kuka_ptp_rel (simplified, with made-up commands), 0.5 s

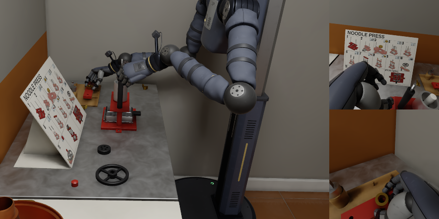R joints 8 14 -6 78 3 -35 68, 612 -278 45, 45 44 -78, 70 -72 0, 24, tips 15 20 125, 15 74 125, 6 44 74, -10 40 66, -21 39 60. L joints 6 54 -34 137 15 -57 97, 440 141 252, 23 -63 -75, -94 -34 0, 18, tips 15 -24 124, 15 -70 125, 6 -43 74, -10 -40 66, -22 -39 59. Torso joints 784. Base. Camera 456 1421 738, -12 -90 -42, -99 9 9

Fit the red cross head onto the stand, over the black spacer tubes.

R: PTP_REL {A1 -0.64, A2 0.31, A3 0.37, A4 4.21, A5 0.20, A6 -3.52, A7 -0.03}
R: GRIP(0.0)
R: SET_thumb({thumb_x 2.3, thumb_y 26.8, thumb_z -6.0})
R: SET_index({index_x 2.6, index_y -22.0, index_z -5.9})
R: SET_middle({middle_x 0.3, middle_y -0.2, middle_z -5.3})
R: SET_ring({ring_x 0.1, ring_y 0.2, ring_z -4.9})
R: SET_little({little_x 0.8, little_y 1.0, little_z -5.1})
L: PTP_REL {A1 -0.23, A2 0.18, A3 0.12, A4 0.18, A5 -0.10, A6 0.11, A7 0.13}
L: GRIP(18.1)
